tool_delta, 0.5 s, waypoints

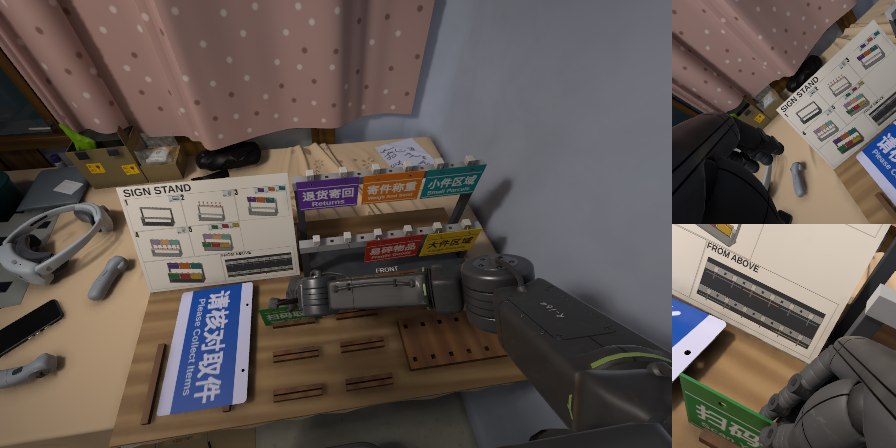R -109 692 325, -32 93 -18, -13 14 98, 0, tips 12 31 105, 20 42 106, 5 43 106, -9 34 56, -18 33 50. L -410 240 81, 0 100 0, 14 0 -99, 81, tips 13 10 103, 18 -89 104, 3 -90 105, -11 -90 102, -24 -88 86. Base. Head -8 50. Camera 821, 0 77 64, 100 0 0

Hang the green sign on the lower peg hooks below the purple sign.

R505499487500500500501t502517493i498492497m499492495r500500496l501500497 L500500500500500500500
